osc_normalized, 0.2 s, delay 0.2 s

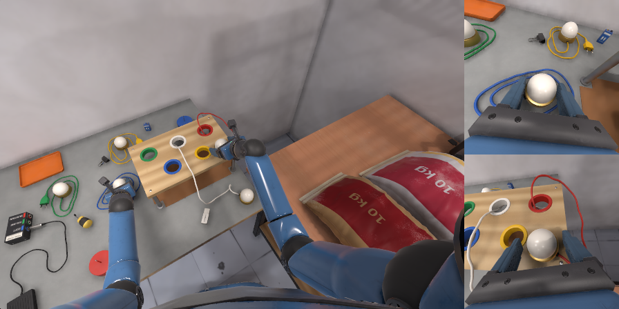R 649 -44 1014, 65 40 -65, 52 -85 0, 80. L 605 392 877, 74 34 -57, 42 -91 1, 61. Base. Head -8 55. Camera 101 -10 1733, 57 -8 -82, -14 -99 0

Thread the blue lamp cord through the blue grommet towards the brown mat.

[-0.125, -0.007, 0.229, 0.002, -0.037, 0.020, -0.72, 0.003, 0.004, 0.031, 0.000, 0.000, 0.000, -0.09, 0.000, 0.000, 0.000, 0.000, 0.000]
